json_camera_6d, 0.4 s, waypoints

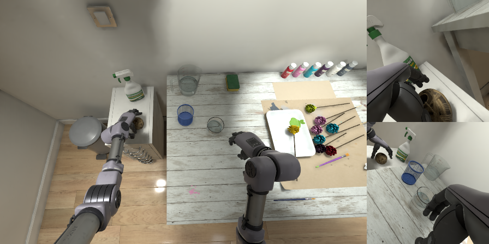R 215 109 672, 0 36 93, -38 -86 34, 40, tips 15 19 124, 23 74 125, 5 74 125, -13 74 122, -34 75 109. L -271 3 976, 16 22 96, -14 97 -19, 96, tips 15 12 123, 26 -105 124, 5 -106 125, -16 -106 122, -40 -102 103. Base. Camera 1587, 0 -36 -93
{"right": {"position": [0.215, 0.109, 0.672], "rotation": [-0.926, 0.353, -0.133, -0.377, -0.863, 0.337], "gripper": 0.040, "thumb": [0.015, 0.019, 0.124], "index": [0.023, 0.074, 0.125], "middle": [0.005, 0.074, 0.125], "ring": [-0.013, 0.074, 0.122], "little": [-0.034, 0.075, 0.109]}, "left": {"position": [-0.271, 0.003, 0.976], "rotation": [0.977, 0.102, -0.190, -0.139, 0.971, -0.194], "gripper": 0.096, "thumb": [0.015, 0.012, 0.123], "index": [0.026, -0.105, 0.124], "middle": [0.005, -0.106, 0.125], "ring": [-0.016, -0.106, 0.122], "little": [-0.040, -0.102, 0.103]}, "base": [0.000, 0.000, 0.000]}

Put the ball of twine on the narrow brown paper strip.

{"right": {"position": [0.214, 0.109, 0.672], "rotation": [-0.926, 0.352, -0.135, -0.377, -0.863, 0.337], "gripper": 0.041, "thumb": [0.015, 0.019, 0.124], "index": [0.023, 0.074, 0.126], "middle": [0.005, 0.074, 0.126], "ring": [-0.014, 0.074, 0.122], "little": [-0.034, 0.075, 0.109]}, "left": {"position": [-0.269, 0.007, 0.995], "rotation": [0.977, 0.102, -0.186, -0.138, 0.971, -0.193], "gripper": 0.096, "thumb": [0.015, 0.012, 0.123], "index": [0.026, -0.105, 0.124], "middle": [0.005, -0.106, 0.125], "ring": [-0.016, -0.106, 0.122], "little": [-0.040, -0.102, 0.103]}, "base": [0.000, 0.000, 0.000]}
